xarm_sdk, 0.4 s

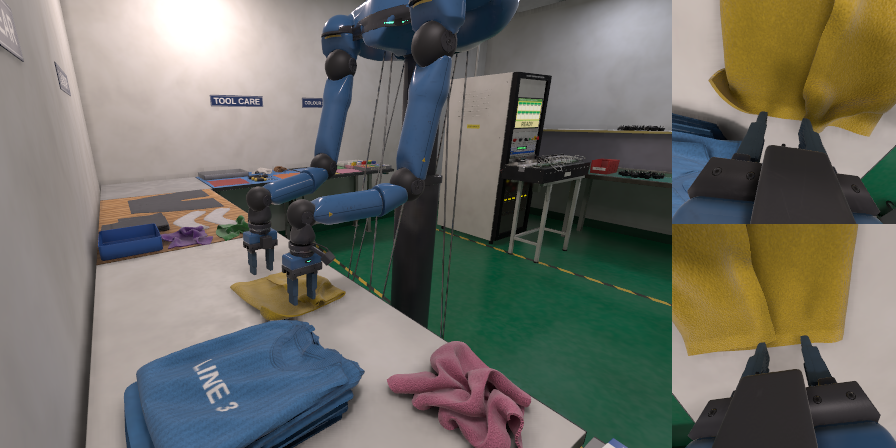R 485 -68 828, 4 0 -100, 99 13 4, 47. L 465 171 831, 4 0 -100, -99 -12 -4, 46. Base. Camera 830 895 1278, -52 -80 -29, -84 55 -1
right.set_servo_cartesian([485.1, -67.8, 828.1, 177.7, 0.1, 97.2])
right.set_gripper_position(422)
left.set_servo_cartesian([464.8, 170.5, 830.8, -177.7, -0.1, -83.1])
left.set_gripper_position(418)
base.move(0.0, 0.0, 0.0)

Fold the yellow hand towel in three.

right.set_servo_cartesian([511.9, -65.0, 861.9, 175.2, -0.1, 97.2])
right.set_gripper_position(450)
left.set_servo_cartesian([491.2, 167.9, 862.3, -175.0, -0.3, -83.2])
left.set_gripper_position(454)
base.move(0.0, -0.1, 0.0)
